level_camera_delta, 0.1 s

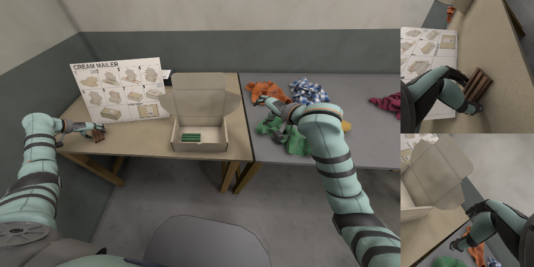R 221 365 369, -8 90 42, -33 -42 84, 68, tips 13 -1 104, 18 79 106, 3 80 105. L -553 539 416, -15 97 21, -81 0 -58, 53, tips 13 -6 105, 17 -74 105, 4 -70 105. Base. Head 10 44. Camera 552, -2 80 60, 100 3 0

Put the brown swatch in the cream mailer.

R499500500500500500499t500500500i500500500m500500500 L499502500500500501492t500496500i500504500m500505500 B500500500
